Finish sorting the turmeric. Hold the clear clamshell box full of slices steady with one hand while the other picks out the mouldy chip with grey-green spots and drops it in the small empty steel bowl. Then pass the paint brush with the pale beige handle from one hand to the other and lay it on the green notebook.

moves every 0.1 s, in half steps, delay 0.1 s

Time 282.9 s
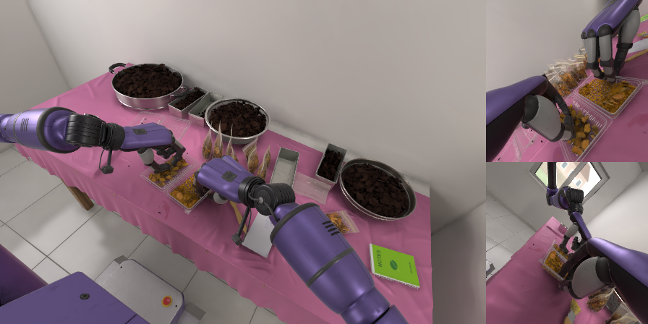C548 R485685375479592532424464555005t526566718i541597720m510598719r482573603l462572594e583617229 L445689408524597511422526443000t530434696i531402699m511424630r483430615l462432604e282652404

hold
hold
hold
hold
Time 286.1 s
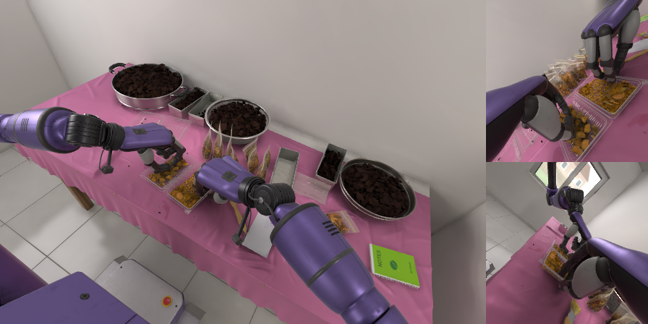C548 R485685375479592532424464555005t526566718i541597720m510598719r482573603l462572594e583617229 L445689408524597511422526443000t530434696i532402699m510424630r483430615l462432604e282652404

hold
hold
hold
hold
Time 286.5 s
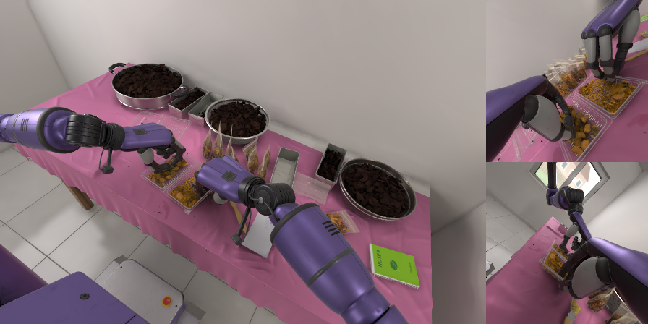C548 R485685375479592532424464555005t526566718i541597720m510598719r482573603l462572594e583617229 L445689408524597511422526443000t530434696i532402699m510424630r483430615l462432604e282652404

hold
hold
hold
hold
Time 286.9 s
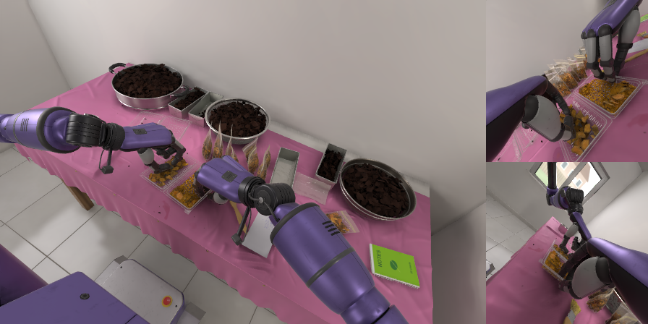C548 R485685375479592532424464555005t526566718i541597720m510598719r482573603l462572594e583617229 L445689408524597511422526443000t530434696i532402699m510424630r483430615l462432604e282652404

hold
hold
hold
hold
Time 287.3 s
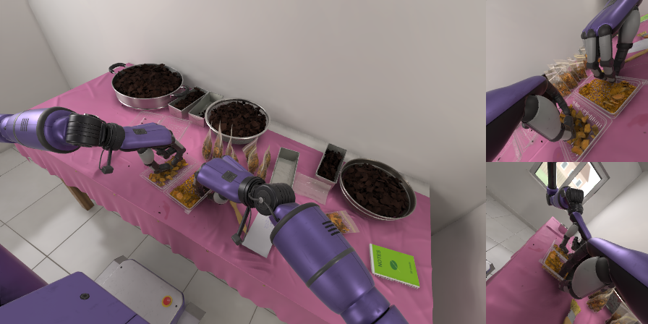C548 R485685375479592532424464555005t526566718i541597720m510598719r482573603l462572594e583617229 L445689408524597511422526443000t530434696i532402699m510424630r483430615l462432604e282652404

hold
hold
hold
hold
